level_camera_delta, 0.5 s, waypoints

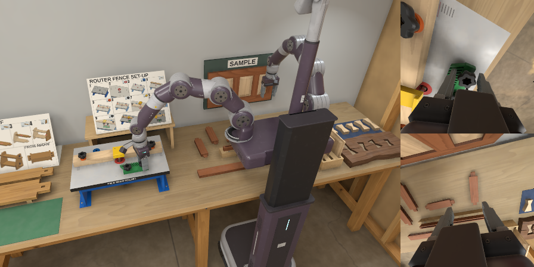R 434 915 1634, -1 100 1, 97 1 26, 68. L -269 979 1057, 0 100 -1, 50 -1 -87, 50. Base. Camera 1173, 0 60 80, 100 -1 0

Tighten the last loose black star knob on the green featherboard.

R500500500499499500500 L499500500499378501500 B500500500
